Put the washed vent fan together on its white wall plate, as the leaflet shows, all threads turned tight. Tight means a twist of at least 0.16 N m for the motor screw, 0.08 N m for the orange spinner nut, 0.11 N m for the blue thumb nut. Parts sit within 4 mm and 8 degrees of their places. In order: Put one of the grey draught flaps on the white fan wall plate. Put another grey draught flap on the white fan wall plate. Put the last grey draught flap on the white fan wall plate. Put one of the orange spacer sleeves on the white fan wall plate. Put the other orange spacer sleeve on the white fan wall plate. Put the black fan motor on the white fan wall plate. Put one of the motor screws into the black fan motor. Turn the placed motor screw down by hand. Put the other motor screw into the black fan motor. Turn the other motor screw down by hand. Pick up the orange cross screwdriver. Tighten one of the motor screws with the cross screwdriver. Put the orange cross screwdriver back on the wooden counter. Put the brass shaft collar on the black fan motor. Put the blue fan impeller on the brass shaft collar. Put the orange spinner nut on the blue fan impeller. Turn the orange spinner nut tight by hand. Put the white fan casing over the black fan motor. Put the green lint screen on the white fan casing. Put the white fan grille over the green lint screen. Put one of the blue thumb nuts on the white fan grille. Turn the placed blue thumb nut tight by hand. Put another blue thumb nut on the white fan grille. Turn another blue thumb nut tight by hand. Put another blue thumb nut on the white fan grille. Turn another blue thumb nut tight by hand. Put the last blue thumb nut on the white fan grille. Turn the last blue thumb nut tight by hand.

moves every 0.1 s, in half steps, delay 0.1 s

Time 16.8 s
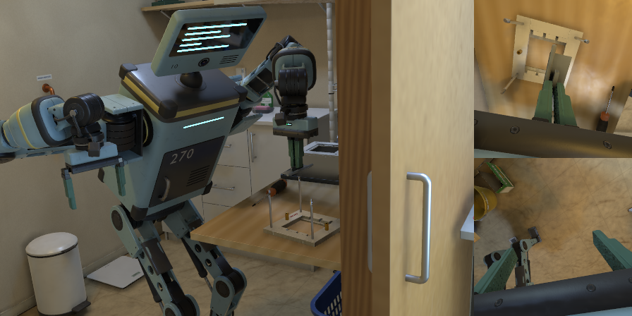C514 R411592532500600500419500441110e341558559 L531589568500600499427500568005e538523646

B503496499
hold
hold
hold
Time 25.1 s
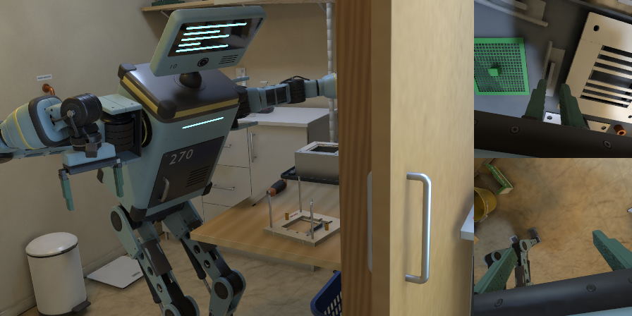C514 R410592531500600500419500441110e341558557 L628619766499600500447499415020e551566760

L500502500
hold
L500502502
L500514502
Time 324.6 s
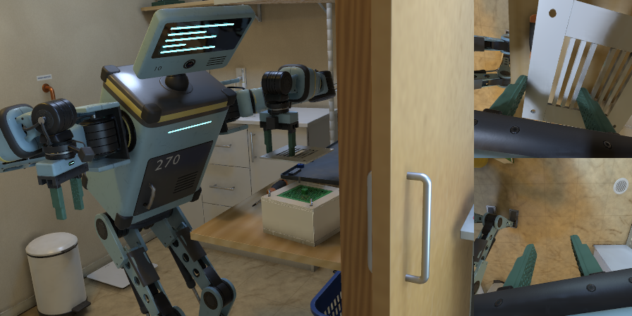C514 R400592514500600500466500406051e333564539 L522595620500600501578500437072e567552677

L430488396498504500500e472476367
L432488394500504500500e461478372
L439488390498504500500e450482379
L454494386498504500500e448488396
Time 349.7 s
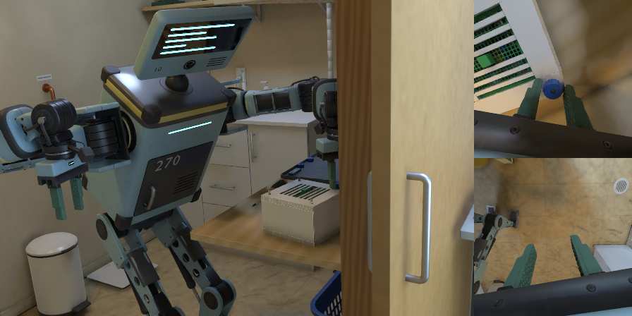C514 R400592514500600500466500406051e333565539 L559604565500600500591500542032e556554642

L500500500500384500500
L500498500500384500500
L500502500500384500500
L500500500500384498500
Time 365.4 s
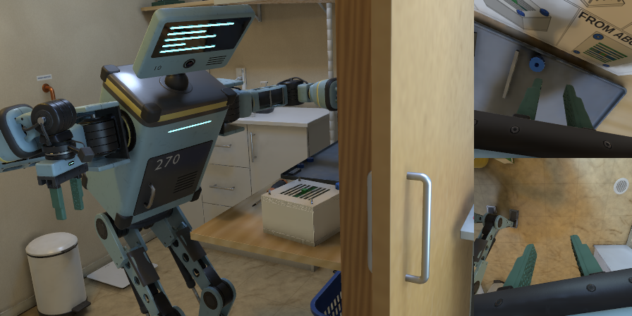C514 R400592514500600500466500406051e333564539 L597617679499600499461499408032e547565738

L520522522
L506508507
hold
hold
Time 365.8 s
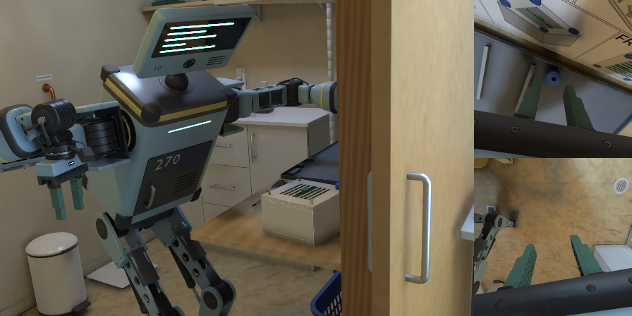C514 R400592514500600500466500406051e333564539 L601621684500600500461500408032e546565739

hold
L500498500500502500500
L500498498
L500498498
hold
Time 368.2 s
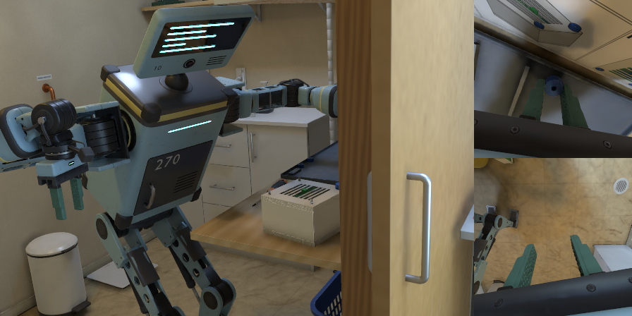C514 R400592514500600500466500406051e333564539 L598623679500600499471499404024e548565738

L452458426502422500500
L453466427500414500500
L456470433500410500500
L457472437500408500500
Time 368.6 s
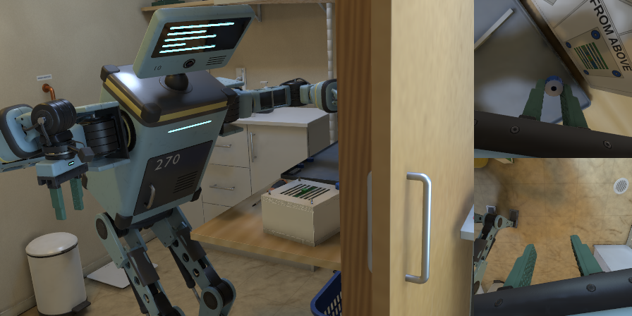C514 R400592514500600500466500406051e333564539 L587615664500600500529500404024e552565732

L460474440500408500500
L460476442500406500500e524494463
L460478442500406500500e523490461
L462478442500404498500e523490459
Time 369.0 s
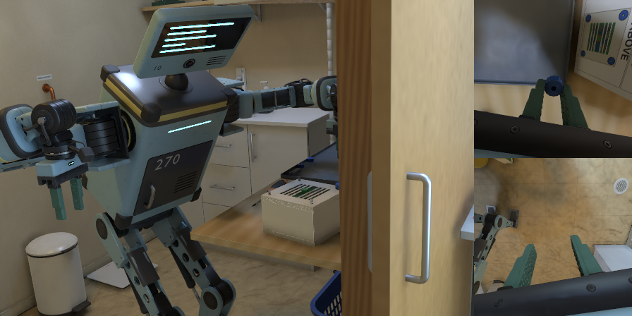C514 R400592514500600500466500406051e333564539 L579609651500600500583500444024e557564723

L463478443500404498500
L463476443500404500500
L463478445500404500500
L463478443500404500500
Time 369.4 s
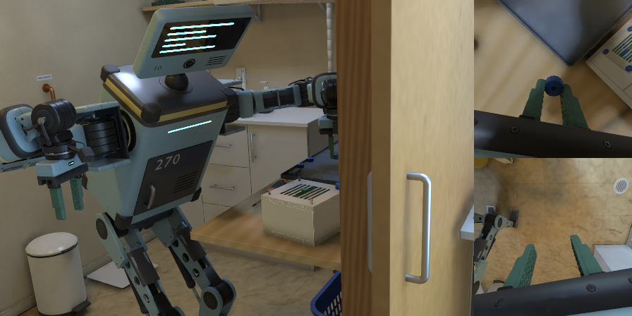C514 R400592514500600500466500406051e333564539 L571605641500600500600500502024e561563716

L463478443500404500500e518484448
L463478443500404500500
L463480443500404500500
L460480440500404500500
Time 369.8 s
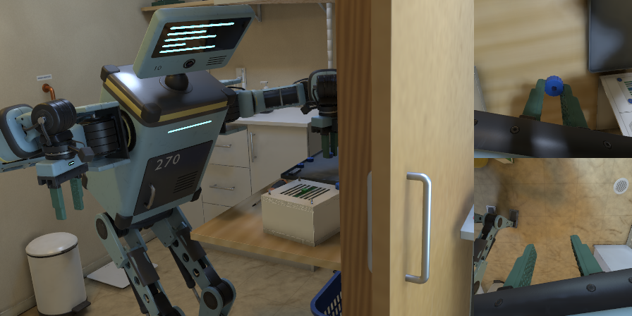C514 R400592514500600500466500406051e333564539 L563600628500600500575500567024e565561704

L459478438500404498500
L457476437500404498500e506476428
L456478435500404500500e504470429
L453478429500404500500
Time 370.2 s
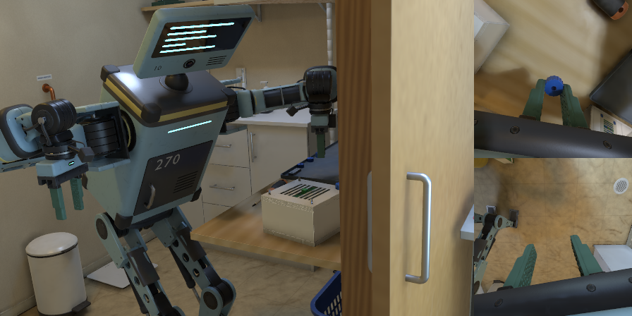C514 R400592514500600500466500406051e333564539 L555595615500600500513500599024e567557690

L449476422500404500500
L447478421500412500500
L447484421500422500500e483470416
L454492431500444500500e478460429
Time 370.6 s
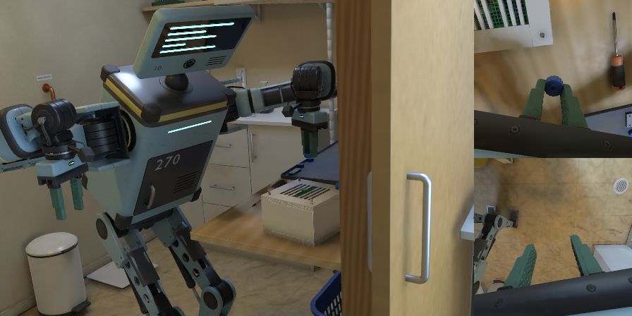C514 R400592514500600500466500406051e333564539 L542590597500600500442500581024e565550667

L467504451498474500500e481470451
L482508471498492500500e491492473
L493504489
hold
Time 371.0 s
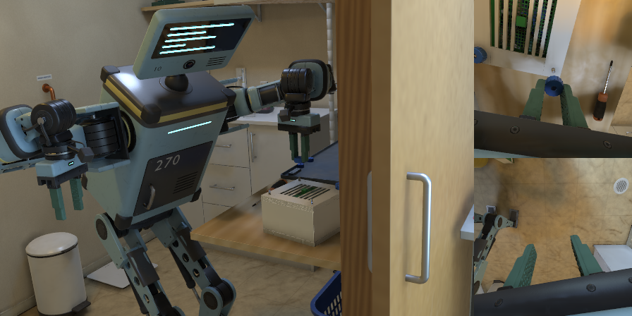C514 R400592514500600500466500406051e333564539 L536590588500600500428500569024e562546660

hold
L500502500
L500520502
L500540502
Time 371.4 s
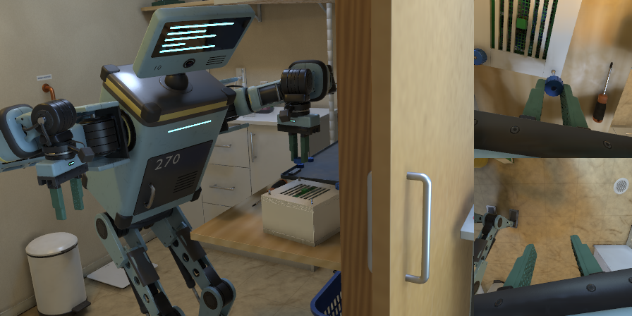C514 R400592514500600500466500406051e333564539 L536591588499600500428500569024e563547660

L500544502
L500534500
L500522500
L500512500
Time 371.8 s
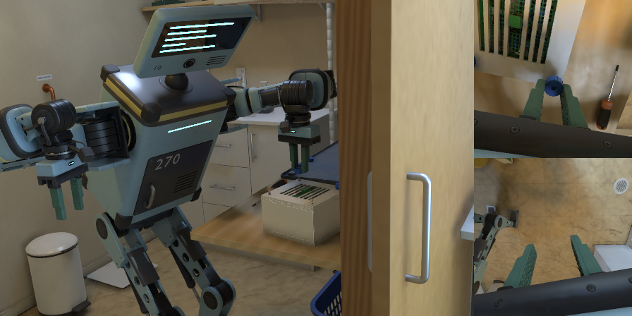C514 R400592514500600500466500406051e333564539 L536599588499600500428500569024e563551661

L502510500
L500510500
hold
hold
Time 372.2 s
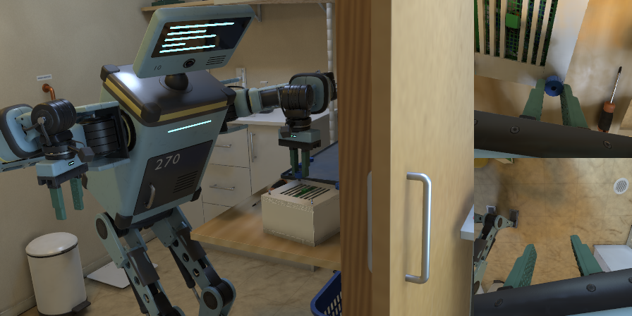C514 R400592514500600500466500406051e333564539 L536602588499600500428500569024e564552661

hold
L500508500
L500516500
L500514500
hold
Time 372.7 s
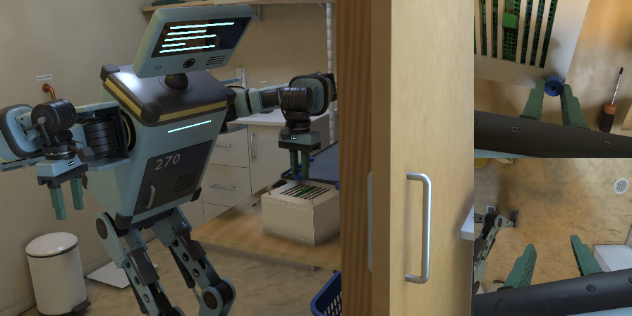C514 R400592514500600500466500406051e333564539 L536603588500600500427500569024e564553661

L500504500500498500500
hold
L500504500500500500500
L500504500500508500500
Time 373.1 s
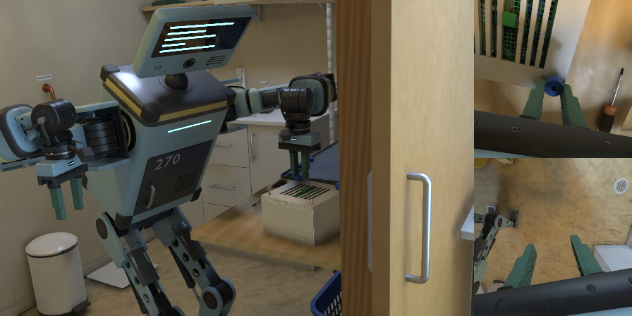C514 R400592514500600500466500406051e333564539 L536603588500600500427500568024e564553661

L501502498500548500500
L503502495500594500500
L503500495500616500500
L503500495500620500500e499502494
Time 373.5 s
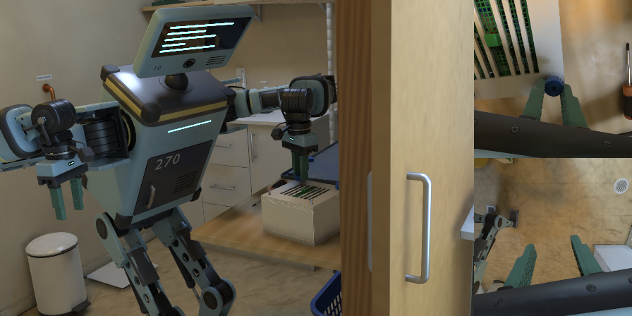C514 R400592514500600500466500406051e333564539 L536603588500600500475500597024e564555660

L500500494500618500500
L500500494500618500500
L499500494500620502500
L499500494500620502500
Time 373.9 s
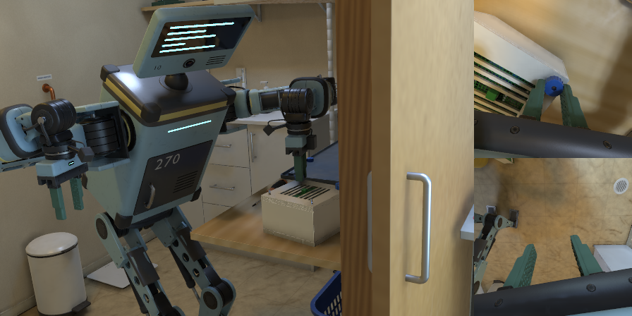C514 R400592514500600500466500406051e333564539 L536603587500600500559500581024e564556659

L497500495500620500500
L497500497500620500500e499502496
L495500497500620500500
L495500497500618500500
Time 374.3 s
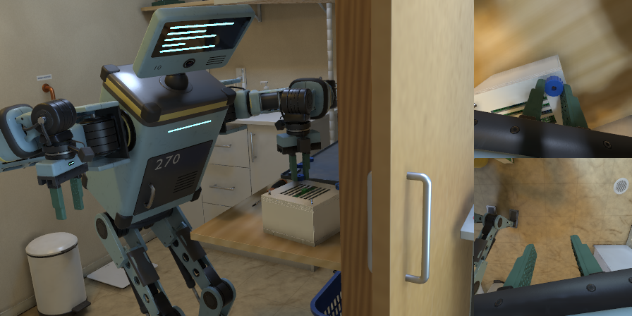C514 R400592514500600500466500406051e333564539 L535603586500600500600500507024e563557658

L496500499500620502500
L494500500500618502500
L494500501500620502500e500500500
L496500501499618502500
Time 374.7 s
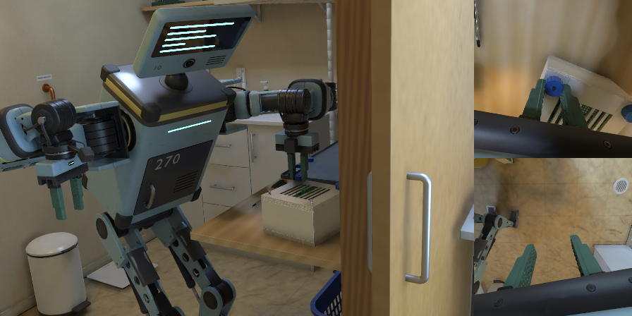C514 R400592514500600500466500406051e333564539 L535603586501600500577500436023e563559657

L497500503499620502500
L497500503500618502500
L499500502500618502500
L499500504500620502500
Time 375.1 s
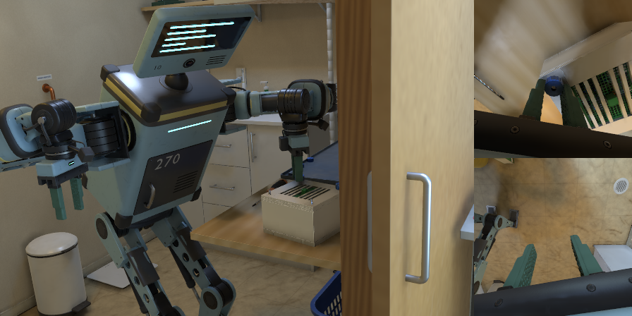C514 R400592514500600500466500406051e333564539 L534603588500600499488500401023e564560658

L501500504500620502500e500500502
L501500504500620502500
L502500501500618500500
L502500501500620500500
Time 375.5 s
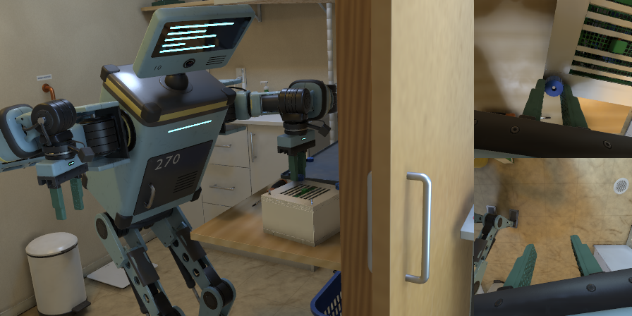C514 R400592514500600500466500406051e333564539 L535604588500600500416500446023e564561659

L504500501500616500500
L504500499500610502500
L502500500500572502500
L500500500500528500500
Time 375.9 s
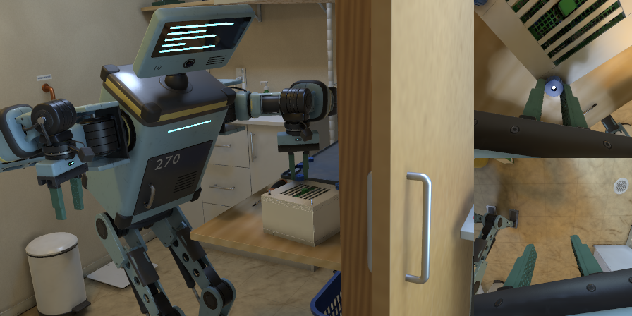C514 R400592514500600500466500406051e333564539 L535604589500600500401500516023e564563659

L500500498500506500500
hold
hold
L498500500500500500510
L498500500500500500509
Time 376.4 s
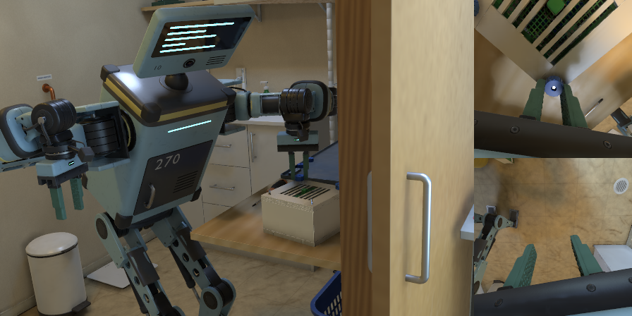C514 R400592514500600500466500406051e333564539 L536604589500600500402500518023e564563659

hold
hold
L502500500500494500500
L500500494500456500500e500492498
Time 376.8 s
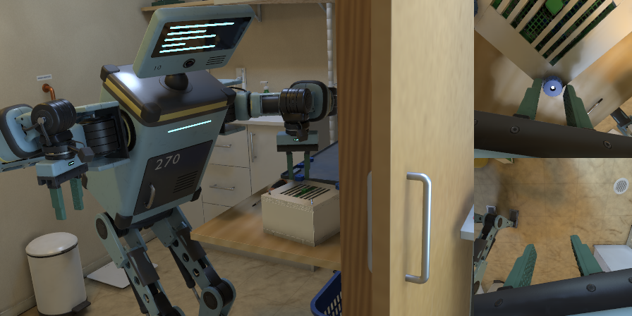C514 R400592514500600500466500406051e333564539 L535603589500600500402500518032e564563659

L499500490500412500500
L498500492500390500500
L500500498500386498500
L500500500500382498500e501492504
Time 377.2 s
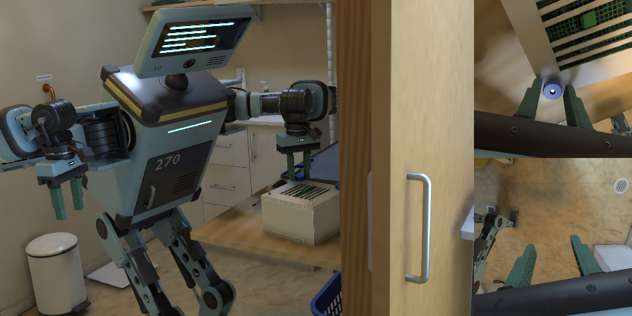C514 R400592514500600500466500406051e333564539 L535604587500600500410500456032e564562658

L500500500500384500500
L500498500500384500500
L500500500500382500500
L500500500500384498500e501492504
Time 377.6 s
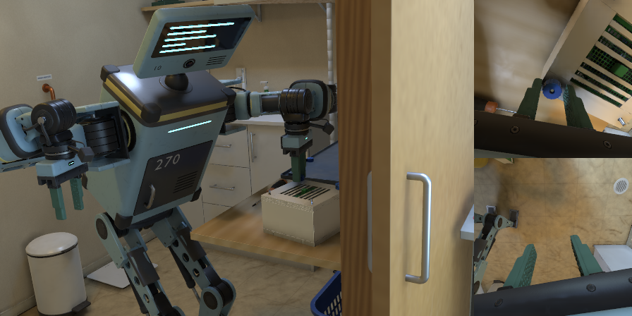C514 R400592514500600500466500406051e333564539 L535603587500600500464500407032e564561658

L500500500500386498500
L500500500500386500500
L500500500500384500500
L500500500500384498500e501492504
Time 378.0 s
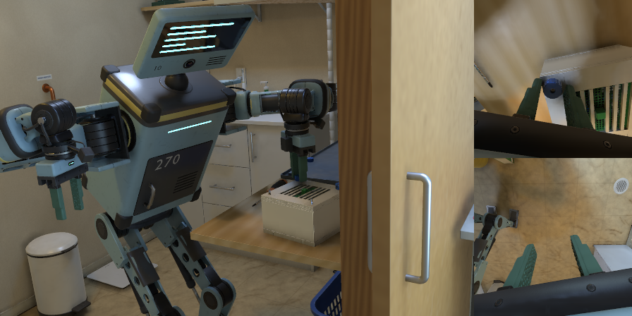C514 R400592514500600500466500406051e333564539 L535603587500600500547500412032e564560658

L500500500500384498500
L500500500500384500500
L500500500500384500500e501492504
L500500500500384500500
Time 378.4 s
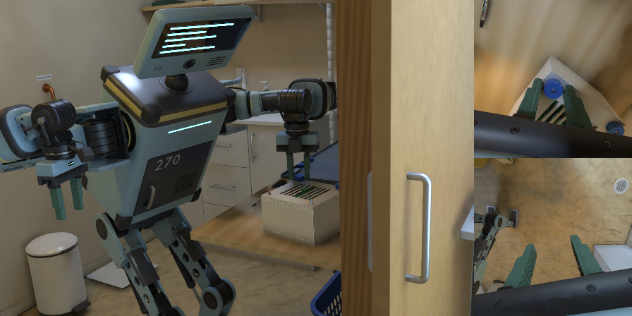C514 R400592514500600500466500406051e333565539 L535603587500600500599500488032e564558659

L500498500500384498500
L500498500500384498500
L500500500500386500500e498486500
L500502500500384500500
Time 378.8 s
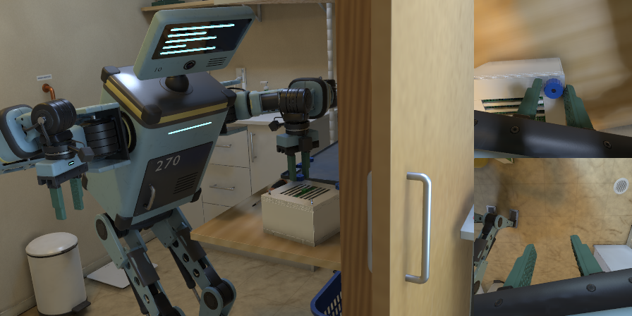C514 R400592514500600500466500406051e333565539 L535603587500600500581500559032e564557659

L500500500500388500468
L500502502500426500500
hold
L500498500500496500500
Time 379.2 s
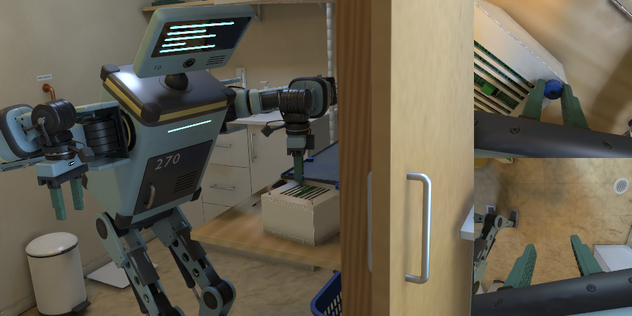C514 R400592514500600500466500406051e333564539 L535604587500600500518500598023e564555659

L500498500500504500500
L500500500500542500500
L500500500500588500500
L500500500500612500500
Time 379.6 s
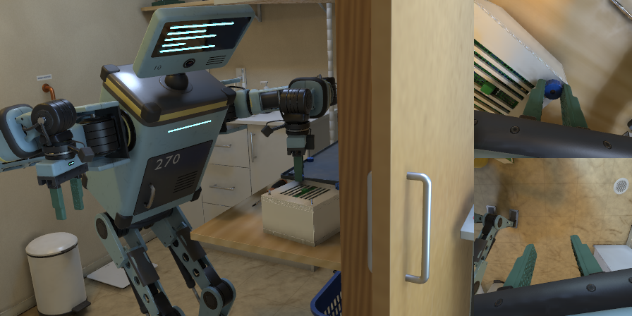C514 R400592514500600500466500406051e333564539 L535604587500600500529500596023e564555659

L500500500500616500500
L500500498500616500500e499502496
L500500498500618500500
L500500498500616502500
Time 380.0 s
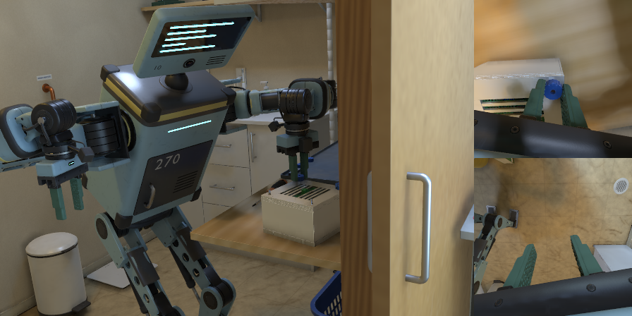C514 R400592514500600500466500406051e333564539 L535604587500600500595500532023e564557659

L500500498500616502500
L500500498500616500500
L500500498498616500500e500502500
L500500498500616502500
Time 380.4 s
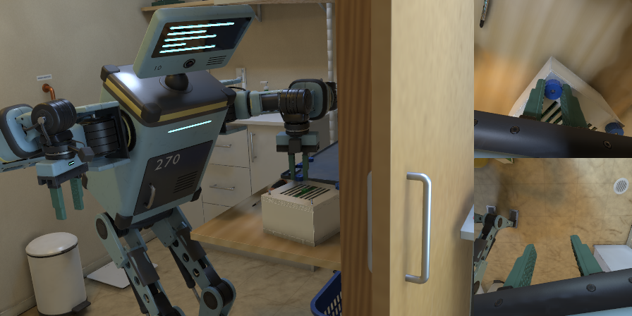C514 R400592514500600500466500406051e333564539 L535604587501600500586499449023e564559659

L500500500500616502500
L500500500500616502500
L500500500500614502500
L500500500500616502500e500500500
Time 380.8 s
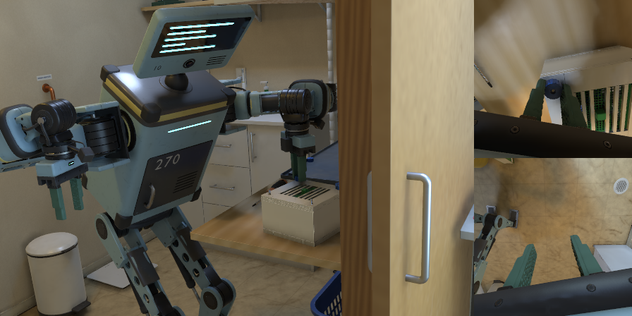C514 R400592514500600500466500406051e333564539 L535604587501600500528500404022e564560658

L500500500500616502500
L500500498500616502500
L500500498500616502500
L500500498500616502500
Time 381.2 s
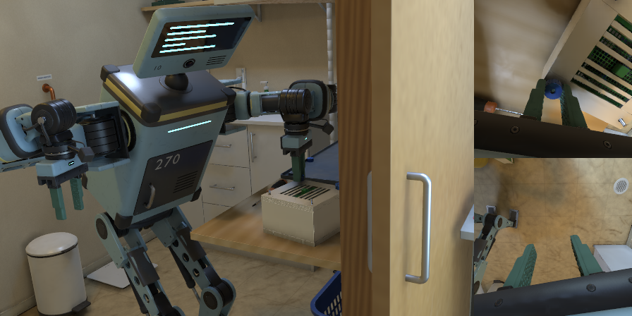C514 R400592514500600500466500406051e333564539 L535604587500600499446500416022e564561659

L500500498500616502500
L500500498500616500500e500498498
L500500498500610500500
L500500498500574500500
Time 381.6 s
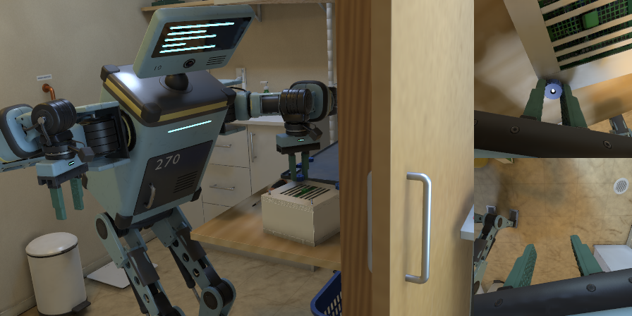C514 R400592514500600500466500406051e333564539 L535604587500600500401500485022e564562658

L500500498500530500500
hold
hold
L500500498500500500510
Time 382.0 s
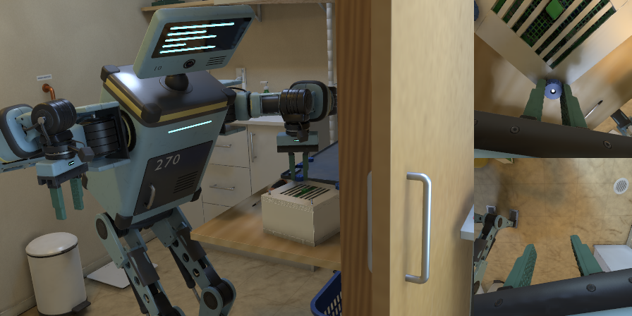C514 R400592514500600500466500406051e333564539 L535604587500600500402500519022e564562658

hold
hold
L500500500500498500500
L500500500500494500500
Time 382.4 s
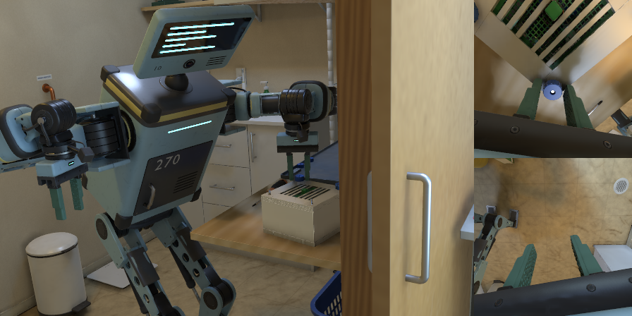C514 R400592514500600500466500406051e333564539 L535604587500600500402500519032e564562658

L500500500500456500500
L500498500500412500500
L500498500500388500500
L500500500500386500500e501492504
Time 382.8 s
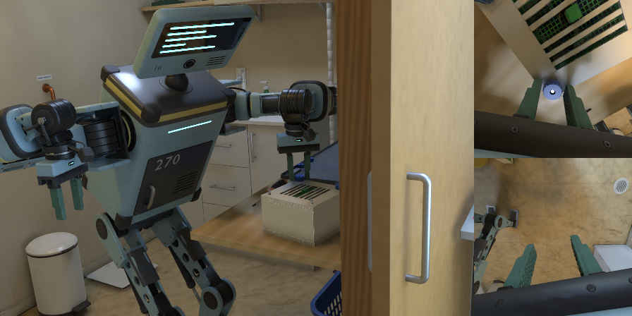C514 R400592514500600500466500406051e333564539 L535604587500600500403500476032e564562658

L500500500500384500500
L500500500500384498500
L500500500500384498500
L500500500500384500500e501494504
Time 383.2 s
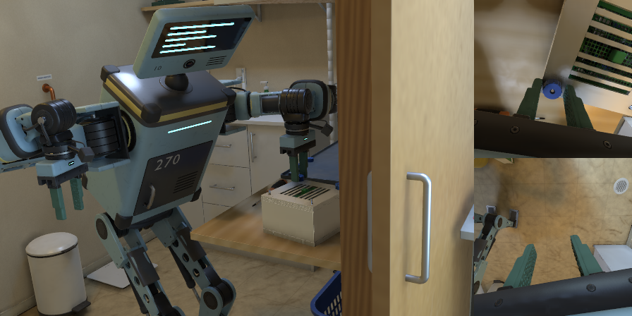C514 R400592514500600500466500406051e333564539 L535604587500600500445500416032e564561658

L500500500500384500500
L500500500500384500500
L500500500500384500500
L500500500500384500500e501492504
